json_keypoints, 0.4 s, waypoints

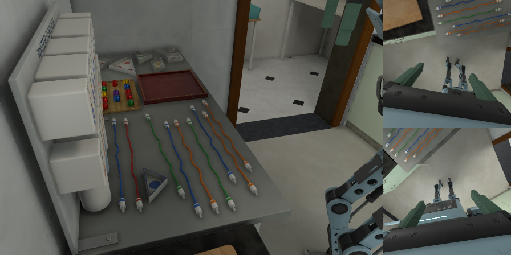R 279 -109 1338, 0 0 -100, 0 -100 0, 110. L 376 212 1251, 0 0 -100, 0 -100 0, 110. Base. Camera 574 843 1409, 11 -82 -56, -99 -15 1
{"right": {"points": [278.7, -108.9, 1457.6, 278.7, -43.9, 1337.6, 278.7, -173.9, 1337.6]}, "left": {"points": [376.3, 212.4, 1371.0, 376.3, 147.4, 1251.0, 376.3, 277.4, 1250.9]}, "base": [0.0, 0.0, 0.000]}

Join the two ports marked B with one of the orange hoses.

{"right": {"points": [283.4, -108.6, 1444.6, 282.0, -44.1, 1324.3, 282.0, -174.1, 1324.9]}, "left": {"points": [379.6, 212.1, 1356.9, 378.6, 147.4, 1236.7, 378.7, 277.4, 1237.1]}}
